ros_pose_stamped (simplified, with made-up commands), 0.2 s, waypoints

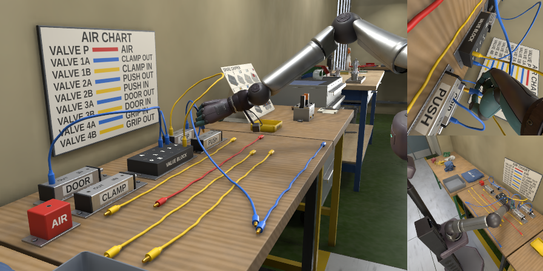R 762 -16 97, 81 -36 -45, 39 92 -5, 2, tips 17 34 106, 19 57 107, 6 45 62, -10 43 56, -22 41 51. Base. Camera 167 1091 366, 45 -86 -24, -89 -46 -2
pose: {position: {x: 0.7617, y: -0.0158, z: 0.0968}, orientation: {x: 0.155, y: 0.839, z: -0.124, w: 0.508}}
gripper: {position: 0.0021}
thumb: {thumb_x: 0.0167, thumb_y: 0.0343, thumb_z: 0.1056}
index: {index_x: 0.0186, index_y: 0.0574, index_z: 0.1074}
middle: {middle_x: 0.0062, middle_y: 0.0452, middle_z: 0.0623}
ring: {ring_x: -0.0104, ring_y: 0.0433, ring_z: 0.0560}
little: {little_x: -0.0219, little_y: 0.0414, little_z: 0.0510}
base: {forward: 0.0000, left: 0.0000, turn_left: 0.000}

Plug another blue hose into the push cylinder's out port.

pose: {position: {x: 0.7730, y: -0.0173, z: 0.0865}, orientation: {x: 0.182, y: 0.824, z: -0.119, w: 0.524}}
gripper: {position: 0.0000}
thumb: {thumb_x: 0.0186, thumb_y: 0.0443, thumb_z: 0.1011}
index: {index_x: 0.0206, index_y: 0.0464, index_z: 0.1019}
middle: {middle_x: 0.0062, middle_y: 0.0448, middle_z: 0.0627}
ring: {ring_x: -0.0102, ring_y: 0.0433, ring_z: 0.0557}
little: {little_x: -0.0211, little_y: 0.0405, little_z: 0.0517}
base: {forward: 0.0002, left: 0.0001, turn_left: 0.000}
